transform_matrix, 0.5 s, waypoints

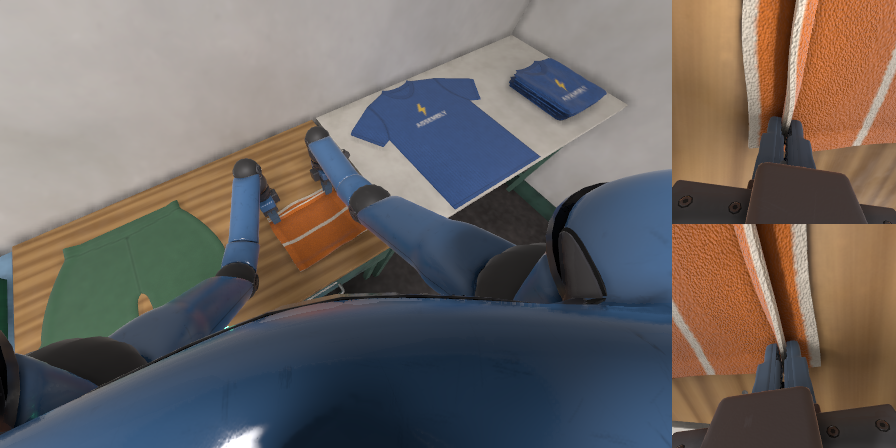R 603 -84 187, -20 -7 -98, 92 33 -21, 8. L 517 124 187, -22 -12 -97, -91 -32 25, 7. Base. Camera 91 -12 959, 42 -9 -90, -20 -98 0
right matrix: -0.338 0.920 -0.199 0.603 0.941 0.330 -0.072 -0.084 0.000 -0.211 -0.977 0.187; gripper: 0.008
left matrix: 0.341 -0.914 -0.222 0.517 -0.939 -0.321 -0.122 0.124 0.041 0.250 -0.967 0.187; gripper: 0.007
base: 0.000 0.000 0.000

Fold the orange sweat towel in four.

right matrix: -0.338 0.928 -0.156 0.609 0.941 0.333 -0.054 -0.082 0.002 -0.165 -0.986 0.195; gripper: 0.045
left matrix: 0.339 -0.924 -0.177 0.524 -0.940 -0.325 -0.103 0.127 0.038 0.201 -0.979 0.195; gripper: 0.044
